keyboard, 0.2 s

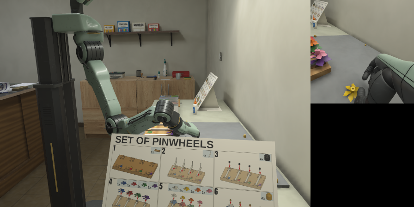R 123 440 1057, -6 94 34, 94 -6 34, 12, tips 22 34 129, 23 78 130, 8 52 90, -13 48 79. Base. Camera 498, -1 22 98, 100 2 0

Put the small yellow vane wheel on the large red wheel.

> a2 f8 w3 q1
